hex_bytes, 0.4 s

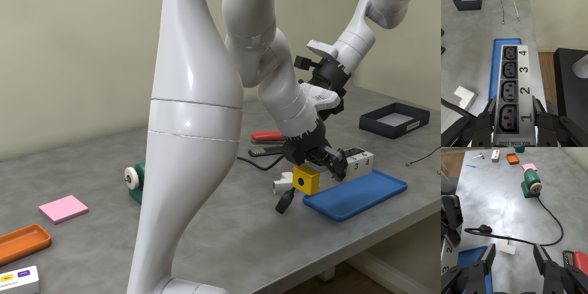R 170 389 1043, -60 75 -29, -43 1 90, 63. L 209 429 884, 50 79 35, 58 -1 -81, 50. Camera 546, 0 40 92, 100 0 0

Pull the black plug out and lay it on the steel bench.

89B9816ED7547D58A5449AD772DB1A8408047BC887
